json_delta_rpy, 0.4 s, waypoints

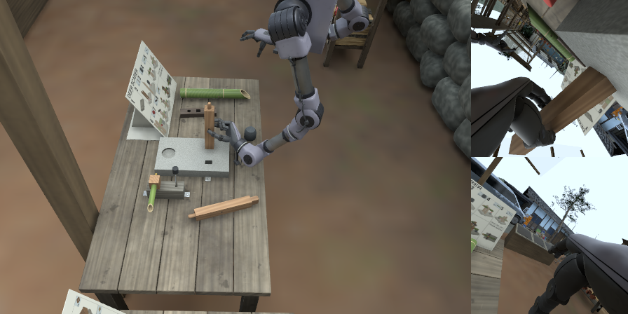R 278 -300 226, 56 -10 -82, 81 -14 57, 96, tips 15 -12 123, 26 105 124, 5 106 125, -11 40 66, -27 38 60. L 291 256 159, 95 21 22, -20 98 -7, 36, tips 3 -20 123, 23 -71 126, 5 -71 126, -12 -43 56, -28 -40 52. Base. Camera -110 1323 1327, 16 -62 -76, -95 -31 5

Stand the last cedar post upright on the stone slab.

{"right": {"position": {"x": 0.1, "y": -0.3, "z": 0.2}, "thumb": {"thumb_x": 0.0, "thumb_y": 0.2, "thumb_z": 0.1}, "index": {"index_x": 0.0, "index_y": -0.1, "index_z": 0.0}, "ring": {"ring_x": 0.1, "ring_y": 0.0, "ring_z": 0.7}, "little": {"little_x": 0.2, "little_y": -0.2, "little_z": 0.3}}, "left": {"position": {"x": -17.2, "y": -4.0, "z": 4.7}, "rotation": {"roll": 0.0, "pitch": -0.1, "yaw": 0.0}, "grip": 0.58, "thumb": {"thumb_x": 11.7, "thumb_y": 7.9, "thumb_z": 0.8}, "index": {"index_x": 1.0, "index_y": -10.0, "index_z": -1.0}, "middle": {"middle_x": 0.0, "middle_y": -10.0, "middle_z": -1.0}, "ring": {"ring_x": 0.2, "ring_y": 2.5, "ring_z": 9.0}, "little": {"little_x": 0.2, "little_y": 1.8, "little_z": 7.2}}, "base": {"forward": -0.1, "left": 0.2, "turn_left": 0.0}}
